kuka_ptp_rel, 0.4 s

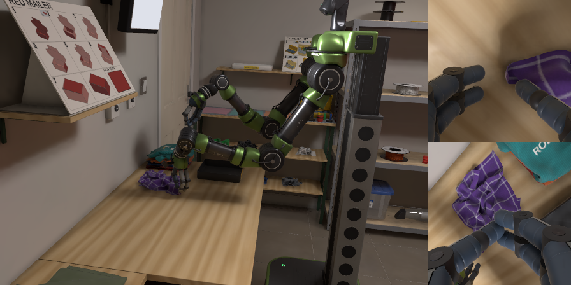R joints -28 34 102 9 -80 150, 659 72 278, 40 1 -92, -55 -80 -24, 0, tips 0 -4 144, 12 4 146, -12 3 146. L joints 12 24 84 31 -87 126, 635 284 44, -4 3 -100, 69 -73 -5, 29, tips 0 24 145, 12 -22 146, -12 -22 147. Torso joints 572. Base. Camera 238 1805 678, 16 -95 -27, -98 -18 4

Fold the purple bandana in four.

L: PTP_REL {A1 -1.48, A2 2.18, A3 -2.56, A4 2.44, A5 -0.34, A6 -2.53}
L: GRIP(29.3)
